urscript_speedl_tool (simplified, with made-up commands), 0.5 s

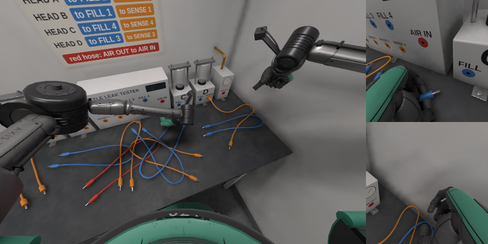R 302 299 420, -15 96 22, 82 -1 57, 13, tips 18 27 107, 17 67 108, 7 43 74, -10 40 66, -21 40 59. L -53 504 415, 13 92 36, 94 0 -34, 0, tips 18 -35 105, 19 -57 107, 7 -44 70, -10 -40 62, -21 -39 56. Base. Head 0 47. Camera 1349, 0 78 63, 100 0 0

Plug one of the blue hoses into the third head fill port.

right: speedl(in_tool([0.000, 0.000, 0.000, 0.00, 0.00, 0.00]), a=5)
right: rq_move(220)
right: set_thumb([0.000, 0.000, 0.000])
right: set_index([0.000, 0.000, 0.000])
right: set_middle([0.000, 0.000, 0.000])
right: set_ring([0.000, 0.000, 0.000])
right: set_little([0.000, 0.000, 0.000])
left: speedl(in_tool([0.009, 0.001, -0.022, 0.00, 0.00, 0.00]), a=5)
left: rq_move(255)
left: set_thumb([0.000, 0.000, 0.000])
left: set_index([0.000, 0.003, -0.001])
left: set_middle([0.000, 0.000, -0.010])
left: set_ring([0.000, 0.000, -0.005])
left: set_little([-0.002, -0.001, -0.006])
set_base([0.000, 0.000, 0.000])
set_head([0.00, 0.00])
